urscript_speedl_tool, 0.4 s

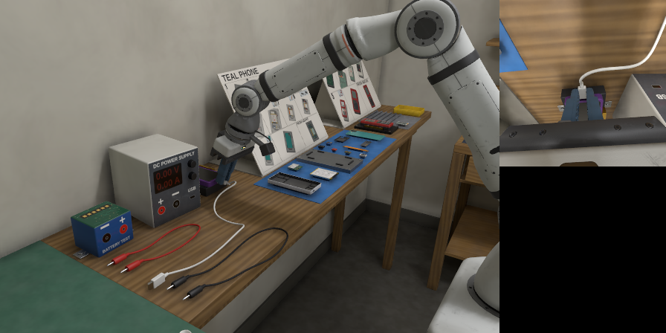R -65 411 945, -31 93 19, -57 -2 -82, 11. Camera 454, 0 37 93, 100 0 0

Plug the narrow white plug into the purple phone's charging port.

speedl(in_tool([0.020, 0.000, -0.011, 0.00, 0.00, 0.00]), a=5)
rq_move(255)
